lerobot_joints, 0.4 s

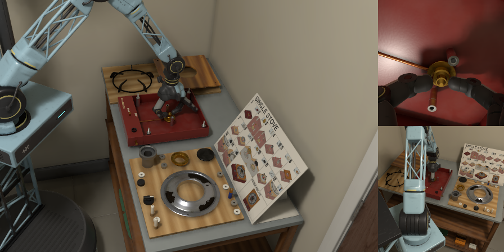R joints -57 43 -8 104 9 34 -10, 472 510 41, 0 -1 -100, 58 81 0, 22, tips 0 -24 158, 30 121 160, 0 21 160, -30 120 162. Torso joints 482. Base. Camera 999 -851 1247, -23 72 -65, 93 37 8
{"j1.pos": -57.1, "j2.pos": 42.8, "j3.pos": -7.7, "j4.pos": 104.4, "j5.pos": 8.9, "j6.pos": 33.5, "j7.pos": -10.5, "grip.pos": 15, "thumb_x.pos": 0.0, "thumb_y.pos": -24.1, "thumb_z.pos": 157.5, "index_x.pos": 30.3, "index_y.pos": 121.3, "index_z.pos": 160.0, "middle_x.pos": 0.0, "middle_y.pos": 21.4, "middle_z.pos": 159.9, "ring_x.pos": -30.3, "ring_y.pos": 119.7, "ring_z.pos": 161.5, "t1.pos": 481.9, "forward.pos": 0.0, "left.pos": 0.0, "turn_left.pos": 0.0}

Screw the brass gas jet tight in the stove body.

{"j1.pos": -50.5, "j2.pos": 42.6, "j3.pos": 1.0, "j4.pos": 104.1, "j5.pos": -1.6, "j6.pos": 33.7, "j7.pos": -36.2, "grip.pos": 9, "thumb_x.pos": 0.0, "thumb_y.pos": -19.1, "thumb_z.pos": 157.6, "index_x.pos": 30.3, "index_y.pos": 124.5, "index_z.pos": 156.7, "middle_x.pos": 0.0, "middle_y.pos": 16.4, "middle_z.pos": 160.0, "ring_x.pos": -30.3, "ring_y.pos": 124.8, "ring_z.pos": 156.5, "t1.pos": 481.8, "forward.pos": 0.0, "left.pos": 0.0, "turn_left.pos": 0.0}
